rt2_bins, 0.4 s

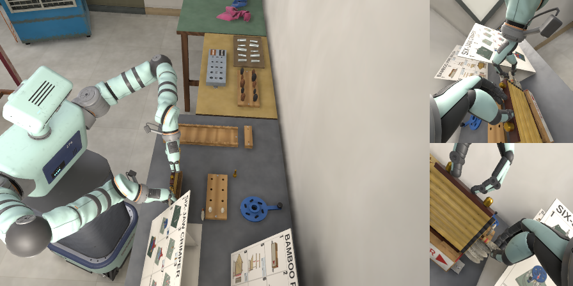R 549 25 115, 25 20 -95, 90 32 31, 7, tips 13 28 104, 18 48 106, 3 47 105. L 511 135 172, -4 4 -100, -64 76 5, 22, tips 13 -22 105, 18 -56 106, 4 -57 105. Base. Camera 837 -374 1063, -20 59 -78, 93 37 5

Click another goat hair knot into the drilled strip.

0 129 129 127 128 128 128 255 128 128 128 128 128 128 128 128 128 128 128 128 128 128 128 166 128 128 128 128 128 128 128 128 128 128 128 128
